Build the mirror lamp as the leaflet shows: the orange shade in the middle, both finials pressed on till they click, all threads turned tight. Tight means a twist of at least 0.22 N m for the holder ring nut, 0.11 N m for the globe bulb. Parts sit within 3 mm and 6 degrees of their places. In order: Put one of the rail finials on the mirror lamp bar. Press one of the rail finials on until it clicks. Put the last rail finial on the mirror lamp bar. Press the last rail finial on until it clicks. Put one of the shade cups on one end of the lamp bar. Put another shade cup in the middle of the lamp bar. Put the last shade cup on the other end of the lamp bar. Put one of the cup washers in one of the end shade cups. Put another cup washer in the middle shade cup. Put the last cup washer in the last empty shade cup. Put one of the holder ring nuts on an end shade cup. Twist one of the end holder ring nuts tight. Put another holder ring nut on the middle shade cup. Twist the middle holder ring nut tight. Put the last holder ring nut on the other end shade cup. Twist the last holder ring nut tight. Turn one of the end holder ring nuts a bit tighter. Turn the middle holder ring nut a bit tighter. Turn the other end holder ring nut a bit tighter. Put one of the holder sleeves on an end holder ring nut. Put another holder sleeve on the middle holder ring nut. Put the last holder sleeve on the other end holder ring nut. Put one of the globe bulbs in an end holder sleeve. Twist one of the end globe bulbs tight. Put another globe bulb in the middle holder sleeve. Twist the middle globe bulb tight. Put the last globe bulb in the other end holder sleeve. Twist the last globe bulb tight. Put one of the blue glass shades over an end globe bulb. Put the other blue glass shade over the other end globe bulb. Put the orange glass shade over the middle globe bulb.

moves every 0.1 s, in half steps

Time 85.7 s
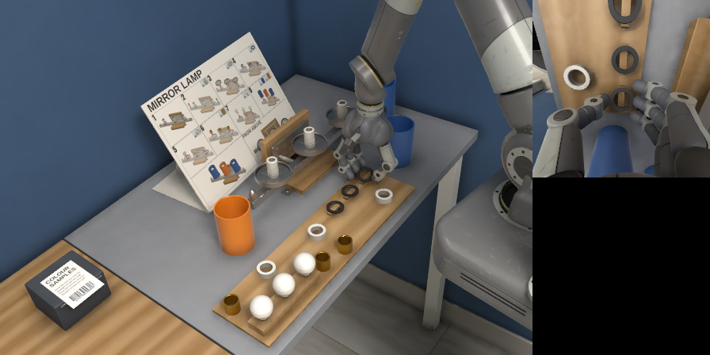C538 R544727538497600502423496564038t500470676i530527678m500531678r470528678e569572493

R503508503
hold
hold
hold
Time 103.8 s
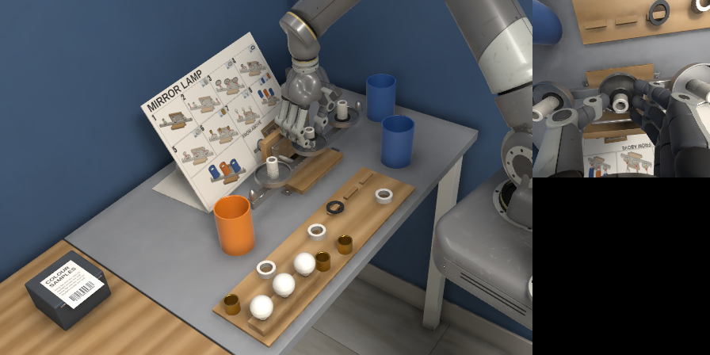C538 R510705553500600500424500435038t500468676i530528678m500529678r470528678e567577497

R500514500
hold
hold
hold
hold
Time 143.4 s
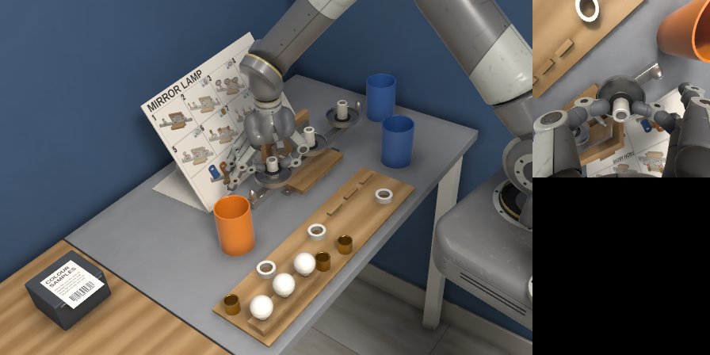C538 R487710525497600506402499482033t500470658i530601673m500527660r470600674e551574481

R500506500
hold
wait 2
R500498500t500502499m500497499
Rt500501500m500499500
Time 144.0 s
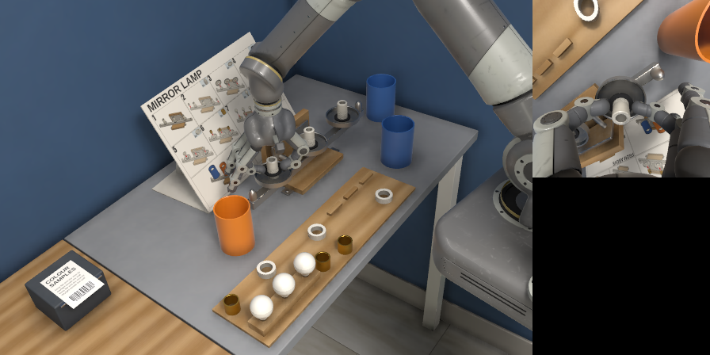C538 R487711525497600507402498482034t500470658i530601673m500527660r470600674e551575481

R501496501497500500500t500498500m500502500
R501494501t500497500m500503500
R500480500t500495500i500502499m500505500r500502499
R500464497t500492503i500512493m500508503r500513493
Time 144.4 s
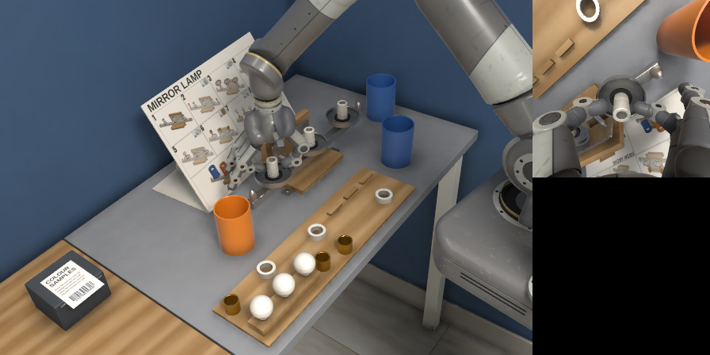C538 R487708525497600505402498481039t500468658i530601673m500530660r470600673e552574481

R499452487497500500500i500516490r500515491
R498450472i500516489r500516489
R494466439i500512491r500513490
R491484409497500500500t500499500i500508493m500501500r500510493
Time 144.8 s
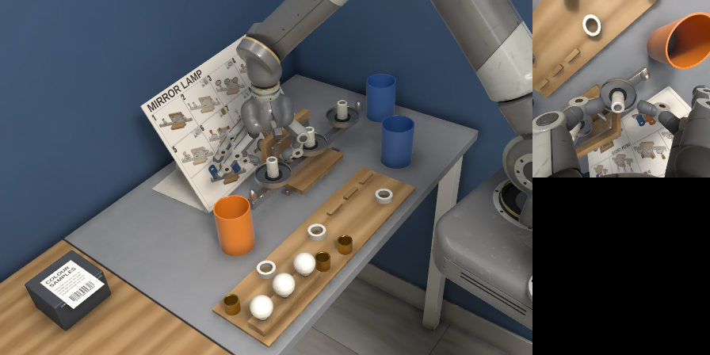C538 R487699520497600504402498482051t500462661i530618663m500536663r470616664e556568475

R488492398r500506495
R489492397
R491492395
R490492394497500500500i500501499
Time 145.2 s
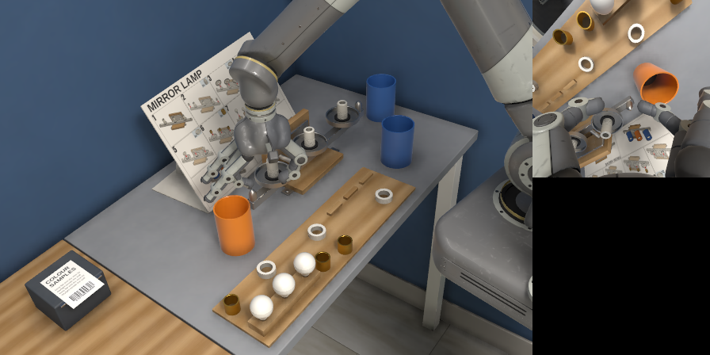C538 R484697494497600503402497482052t500461661i530624657m500536663r470624657e557564465

R489498397
R489512402497500500500
R491538415497500500500e474508473
R493562435
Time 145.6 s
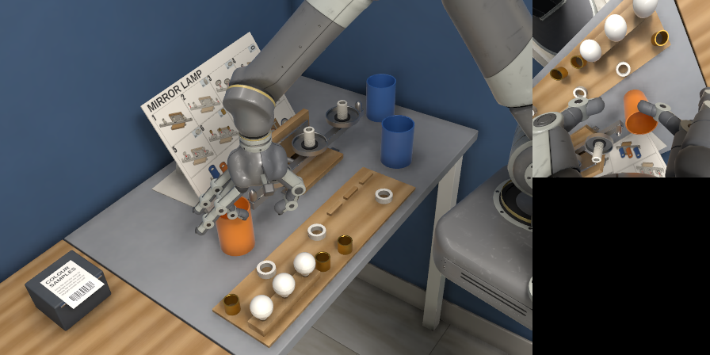C538 R482700472497600502402497482052t500461661i530624657m500536663r470624657e554563457

R497566462497500500500
R499556484
R500536497
R500518500499500501500
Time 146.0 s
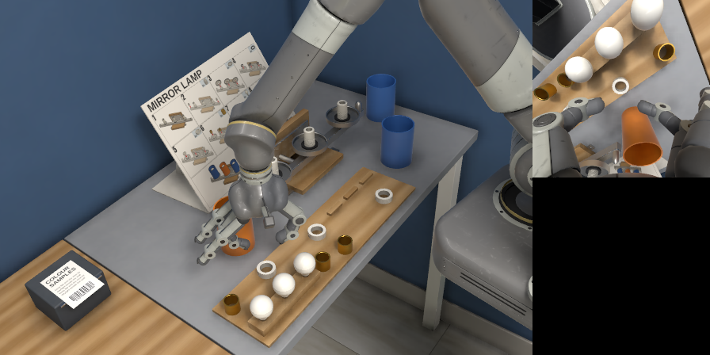C538 R482713467497600501402497482052t500461661i530624657m500536663r470624657e547568458

R500506500
hold
R501500501
hold
hold
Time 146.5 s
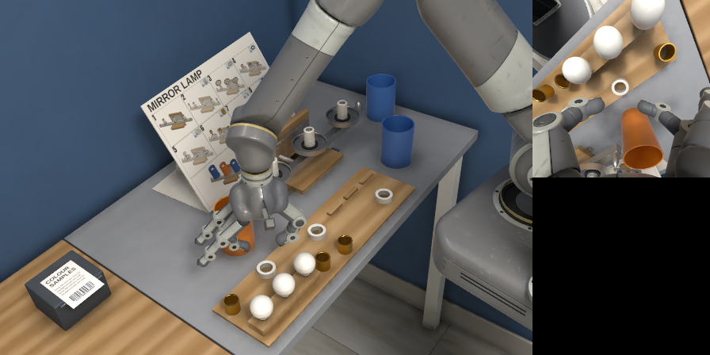C538 R482714467497600500402497482052t500461661i530624657m500536663r470624657e547568458

Rt500493506i500496504m500507506r500496504
Rt500479514i500485511m500524514r500485511
Rt500459516i500474517m500536515r500474517
Rt500456509i500474516m500539509r500472517
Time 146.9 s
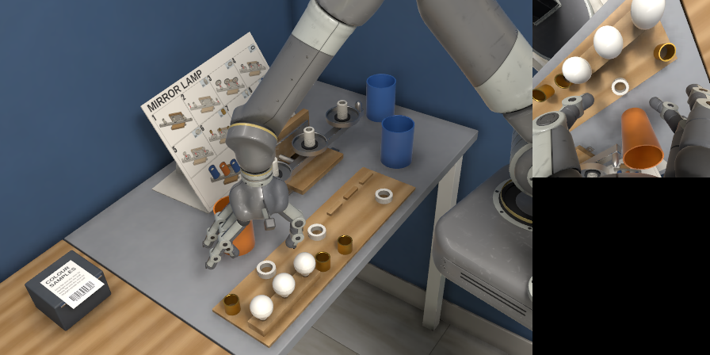C538 R482714467497600500402497482112t500432677i530606670m500567679r470605671e547568458

Rt500471503i500480511r500480511
Rt500487499r500489505
Rt500493498m500508498
Rr500499500
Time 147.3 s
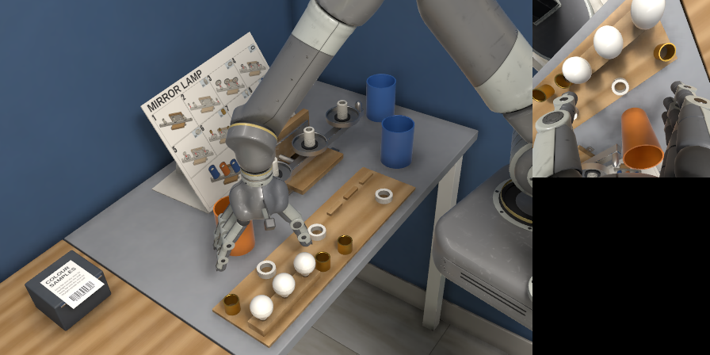C538 R482714467497600500402497482152t500410677i530591678m500588679r470590678e547568458

Rt500501499i500495500m500498499r500496500
Rt500511500i500488500m500489500r500488500
Rm500488500r500488500
R500498500t500510499i500490499m500489499r500489499
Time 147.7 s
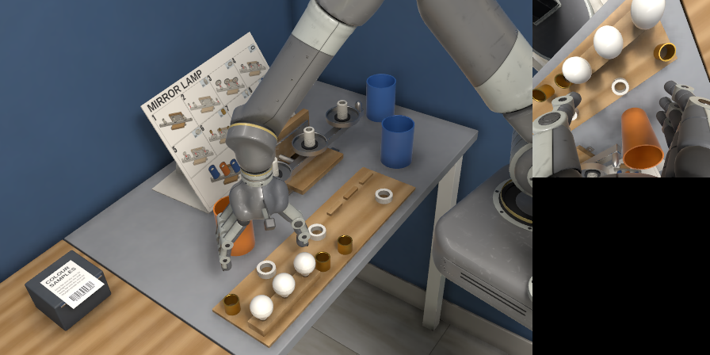C538 R482714467497600500402497482135t500419677i530579679m500577679r470578678e547568458

R501498499497498500500t500507499i500490499m500489499r500489499
R501502499t500506500i500489500m500489500r500489500
R501506501500500500500t500506500i500488500m500488500r500488500
R500506500t500507499i500488500m500487500r500487500
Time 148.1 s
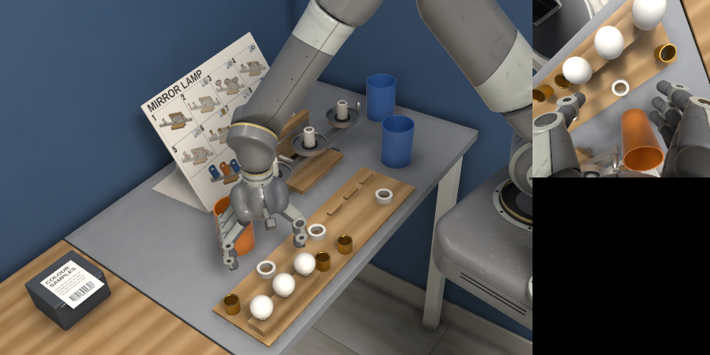C538 R482714467497600499402496481116t500425677i530567678m500565678r470566678e546569459

R500508500t500508499i500488500m500488500r500488500
R501510501t500509499i500488500m500488500r500488500
R500510500t500509500i500488500m500488500r500488500
R500508500t500510500i500488500m500488500r500488500
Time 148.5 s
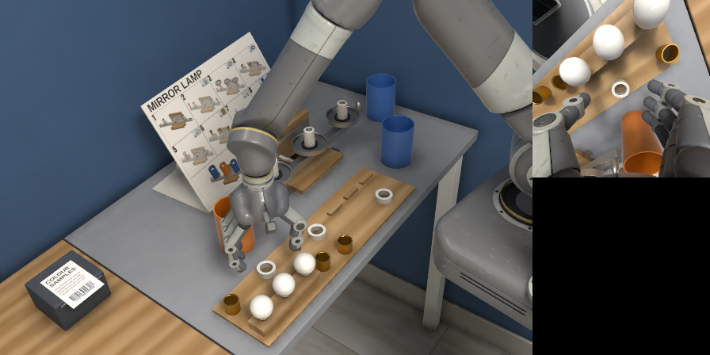C538 R482716467497600499402497481092t500435676i530552678m500550678r470551678e545570459

R500506500t500511500i500488500m500488500r500488500
R500506500t500512500i500488500m500489500r500488500
R500508500t500511500i500490500m500495500r500495500
R500508500t500512500i500495500m500496500r500495500
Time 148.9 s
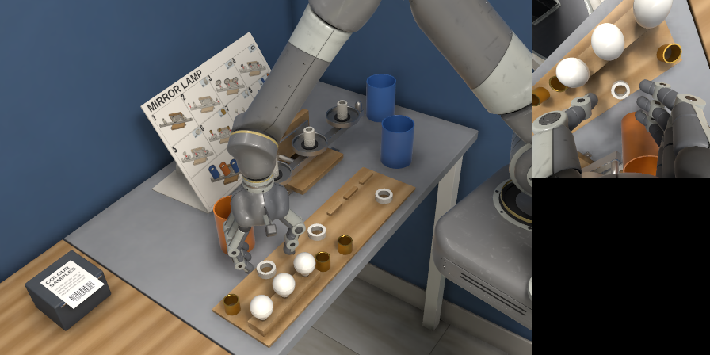C538 R482718467497600499402497481066t500449676i530537678m500537678r470538678e544570459

R500506500t500512500i500497500
R501504501t500512500
R501504501t500502500i500497500m500498500r500498500
R500504500t500508498i500494499m500494499r500494499
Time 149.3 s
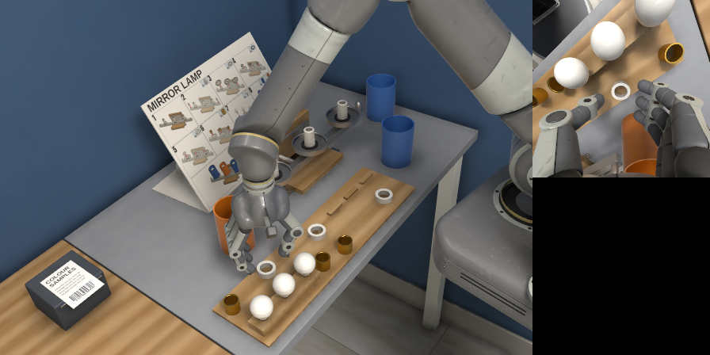C538 R482719467497600499402497481053t500458676i530535678m500535678r470535678e543571460

Rt500502500i500499500m500499500r500499500
R500502500t500509498i500497499m500497499r500497499
Rt500501501i500503501m500503501r500503501
hold
R500500500i500503500
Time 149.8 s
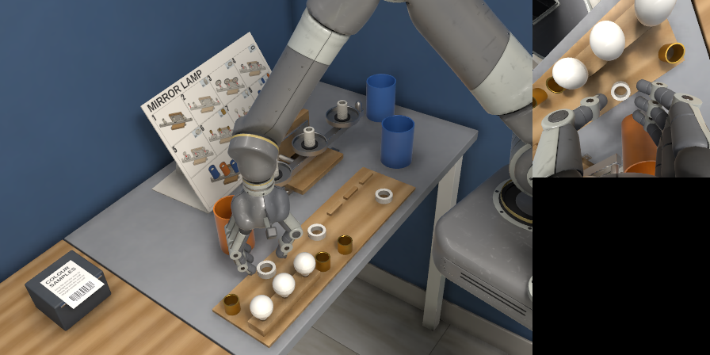C538 R482720467497600499402496481046t500464675i530533678m500533678r470533678e543571460

Ri500501500m500501500r500501500
hold
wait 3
R500514500
R500526500
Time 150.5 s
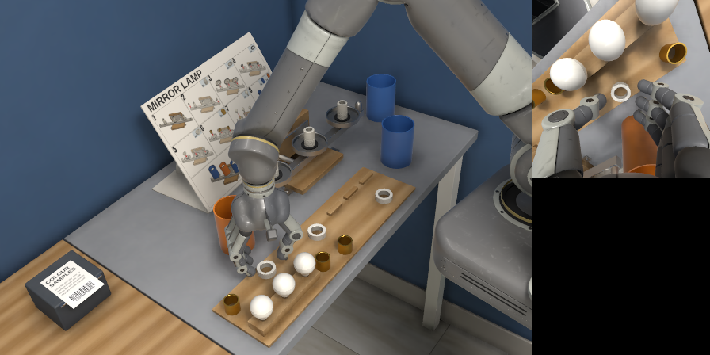C538 R482721467497600499402496481050t500462676i530535678m500535678r470535678e542572460

R500530500
R500530500499500501500
R500522500
R500514500
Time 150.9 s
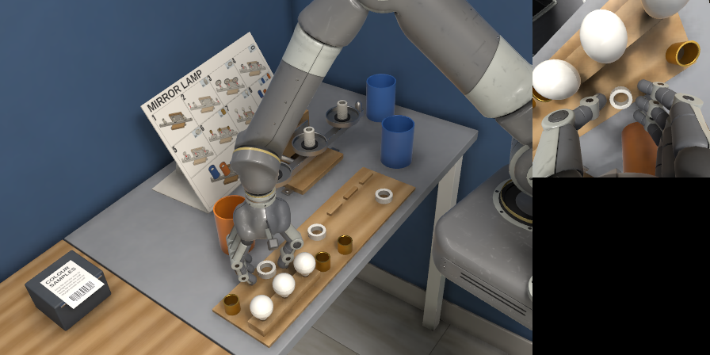C538 R482727467496600499402496481050t500462676i530535678m500535678r470535678e539576461

hold
hold
Rt500504500i500495500m500495500r500495500
Rt500511500
R500498500t500507500i500495500m500495500r500495500
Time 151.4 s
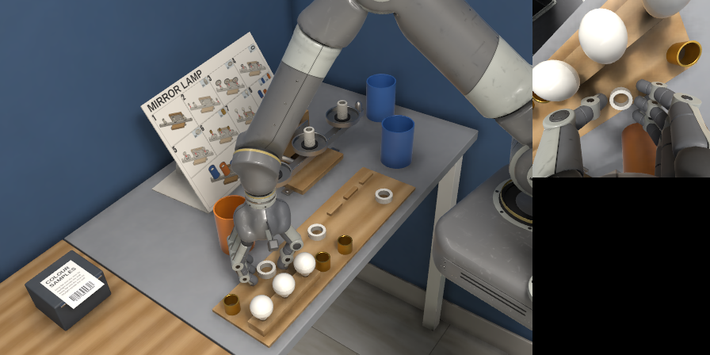C538 R482728467496600499402496481043t500466676i530532678m500532678r470532678e538576461

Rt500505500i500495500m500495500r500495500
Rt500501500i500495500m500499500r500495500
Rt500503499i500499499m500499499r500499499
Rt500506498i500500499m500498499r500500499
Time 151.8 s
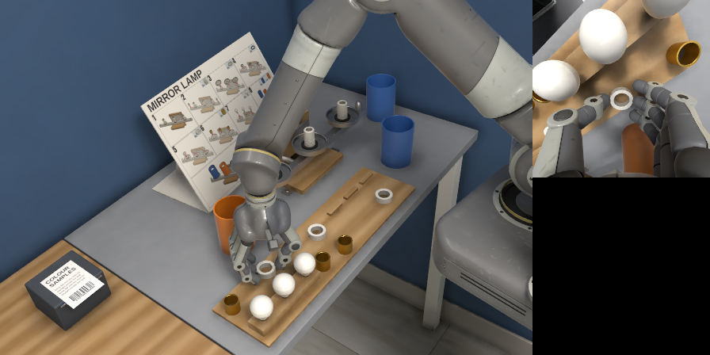C538 R482728467496600499402496481038t500469676i530527678m500530678r470527678e538576461

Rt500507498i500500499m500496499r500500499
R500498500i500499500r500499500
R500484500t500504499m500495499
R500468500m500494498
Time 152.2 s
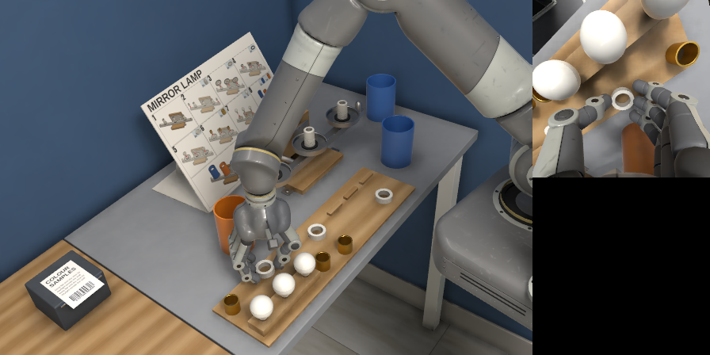C538 R482727467496600499402496481036t500472675i530527677m500531678r470527677e539575461

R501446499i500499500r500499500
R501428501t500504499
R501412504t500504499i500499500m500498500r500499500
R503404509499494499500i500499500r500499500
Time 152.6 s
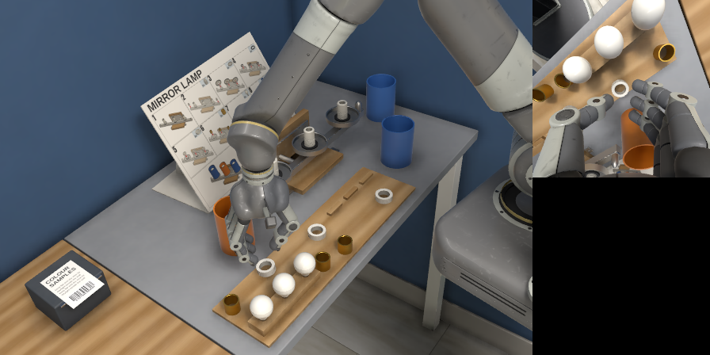C538 R482711467496600499402496481027t500476674i530526677m500526677r470526677e549567459

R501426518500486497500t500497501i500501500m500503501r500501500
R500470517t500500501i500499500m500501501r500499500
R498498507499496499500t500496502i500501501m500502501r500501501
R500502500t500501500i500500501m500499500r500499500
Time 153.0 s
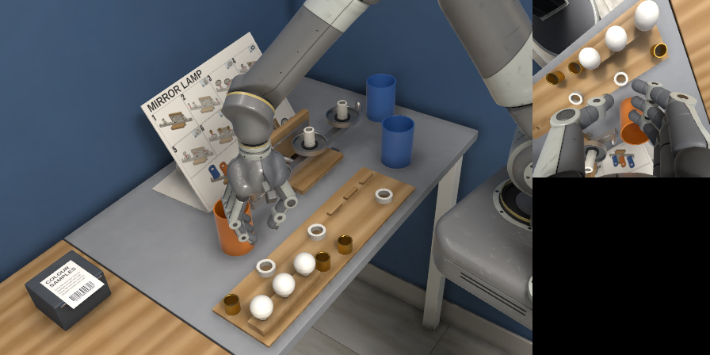C538 R482701470497600498403496475029t500475675i530526678m500527678r470525678e555564459

Rt500498500i500499500m500498500
Rt500498500r500499500
Rt500496501i500501500m500500501r500502501
R500510497t500489500i500510500m500509500r500510500
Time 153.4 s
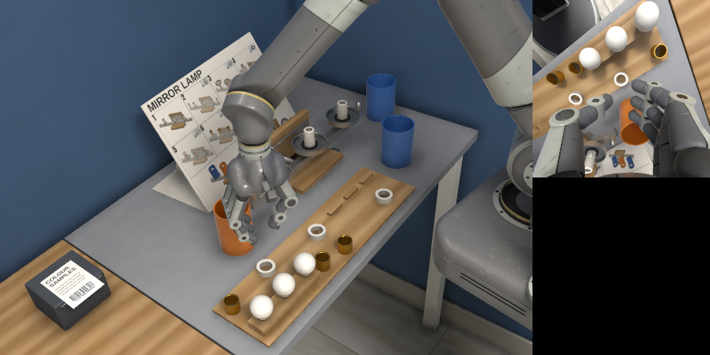C538 R482701470497600498403496475030t500473675i530525678m500526678r470525678e555564459

R500526494t500490500m500509500
R499548493500498500500i500507500r500507500
R497566491
R499564493501498501500
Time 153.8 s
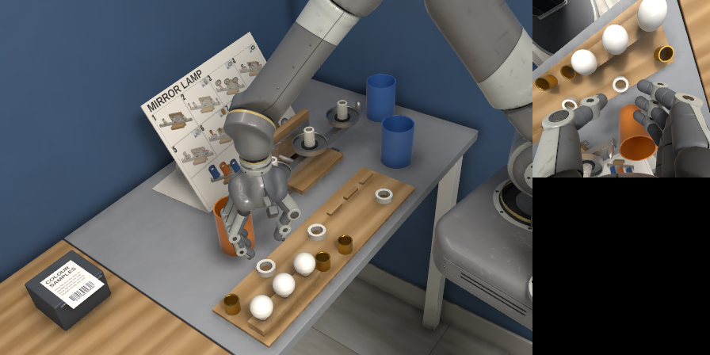C538 R482709469497600498404497474047t500464676i530535678m500534678r470534678e548568461

R500550497
R501532499
R501518501
R500508500
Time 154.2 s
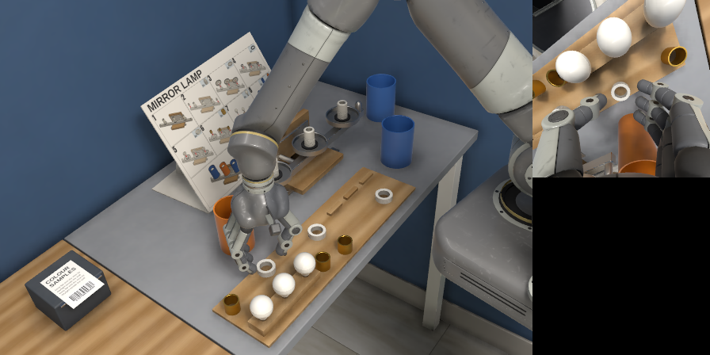C538 R482719468497600499404496473049t500463676i530535678m500535678r470535678e544572462

hold
hold
hold
hold
R501512501501500499500
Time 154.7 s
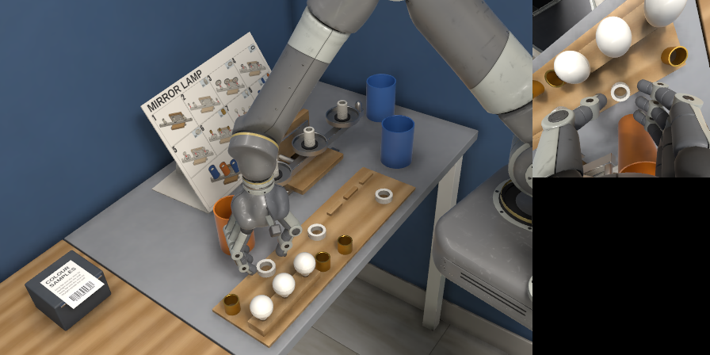C538 R482720468496600499404496473049t500463676i530535678m500535678r470535678e543572462

R500526503
R499532501
R500528500
R501520499
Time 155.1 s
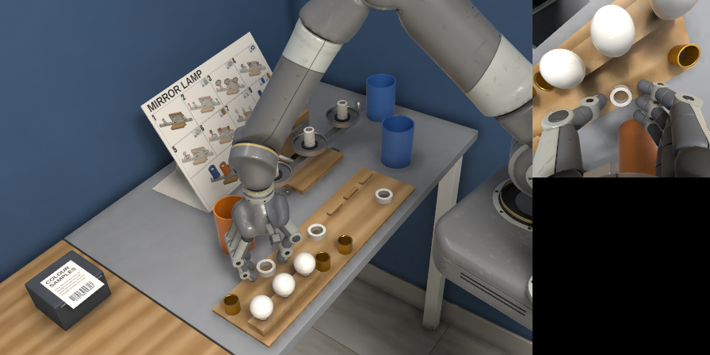C538 R481725468497600499404497473049t500463676i530535678m500535678r470535678e539575462

R500512500
R499506501
R500502500
hold
hold
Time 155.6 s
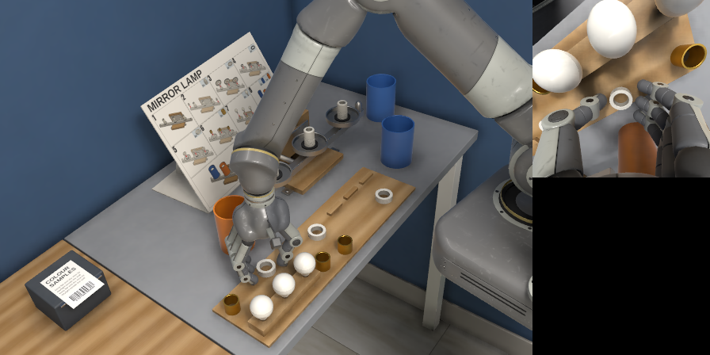C538 R481728468497600499404497473049t500463676i530535678m500535678r470535678e538576462

Rt500504500i500496500m500496500r500496500
Rt500510500i500495500m500495500r500495500
Rt500506500m500495500r500495500
Rt500504500i500495500m500495500r500495500
Rt500504500i500495500m500495500r500495500
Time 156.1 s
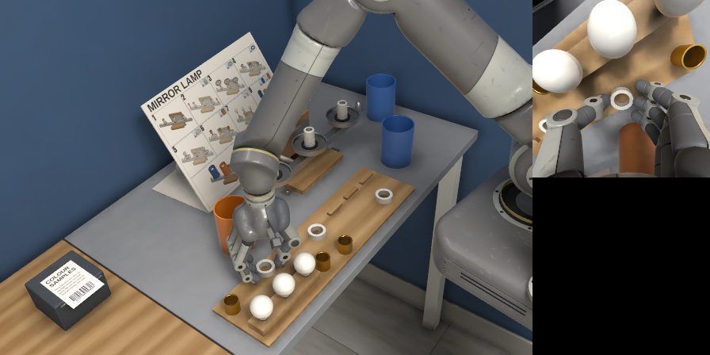C538 R482728468497600499404497473038t500469676i530529678m500530678r470529678e538576462

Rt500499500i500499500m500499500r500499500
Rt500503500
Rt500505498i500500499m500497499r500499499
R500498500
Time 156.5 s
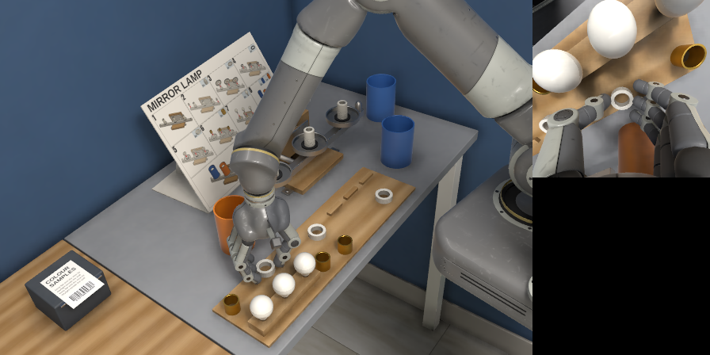C538 R482728468497600499404497473036t500470676i530528678m500530678r470527678e538576462

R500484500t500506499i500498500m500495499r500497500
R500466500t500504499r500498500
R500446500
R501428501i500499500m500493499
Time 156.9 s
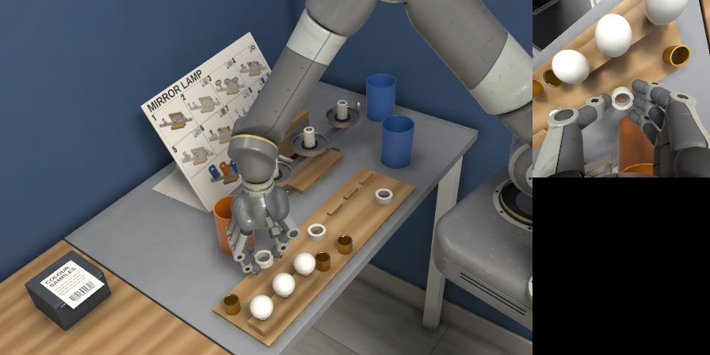C538 R481718468497600499404497473035t500472675i530526678m500531679r470525678e543572461

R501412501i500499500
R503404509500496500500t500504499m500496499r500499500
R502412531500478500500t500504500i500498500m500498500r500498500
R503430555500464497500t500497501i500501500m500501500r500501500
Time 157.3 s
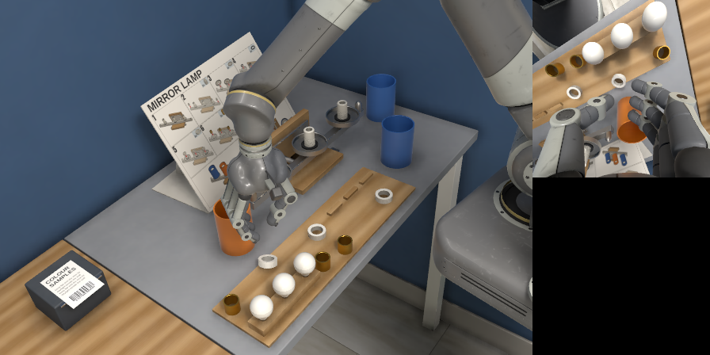C538 R482701471496600500406496466025t500476674i530525678m500525678r470524677e555563460

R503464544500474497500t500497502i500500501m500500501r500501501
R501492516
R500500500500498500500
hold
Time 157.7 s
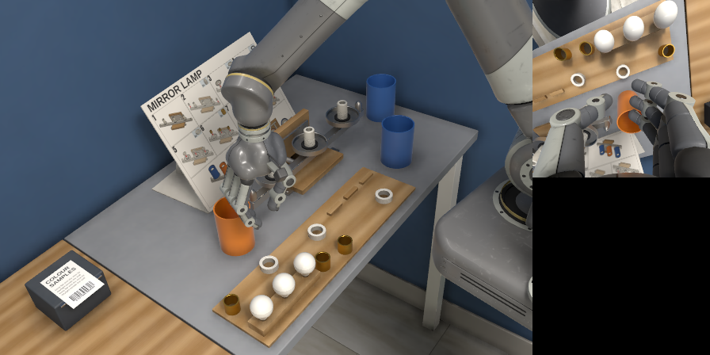C538 R482696476497600499411497455029t500473676i530525679m500525679r470525678e558562462

hold
R502512496500498500500t500495500i500505500m500505500r500505500
R500528489t500490500i500510500m500510500r500510500
R500550480500496500500
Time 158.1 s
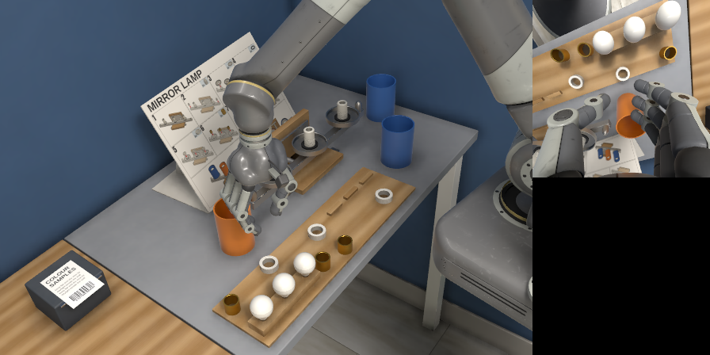C538 R482700475497600499411497454041t500467676i530531679m500531679r470531679e557563462

R502568476500492500500
R503572477500492500500
R503566480499494501500
R502550490
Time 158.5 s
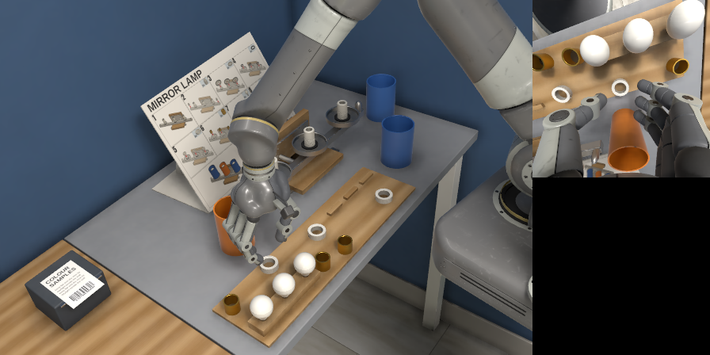C538 R483714470497600498414497450048t500463676i530535679m500534679r470535678e548569465

R500534497
R500522500
R500512500
R500504500
